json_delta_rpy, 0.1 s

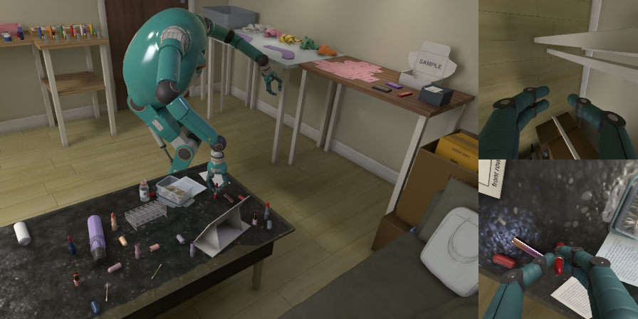R 336 -502 469, 1 1 -100, -99 13 -1, 5, tips 0 -13 146, 12 9 147, -12 9 147. L 561 413 632, 46 19 -87, 67 56 48, 27, tips 0 23 145, 12 -21 146, -12 -21 146. Base. Camera 549 -1840 1438, -8 85 -51, 99 13 6

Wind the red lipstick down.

{"right": {"grip": 0.00, "thumb": {"thumb_x": 0.0, "thumb_y": 3.5, "thumb_z": -0.8}, "index": {"index_x": 0.0, "index_y": -2.8, "index_z": -0.8}, "middle": {"middle_x": 0.0, "middle_y": -1.8, "middle_z": -0.7}}}
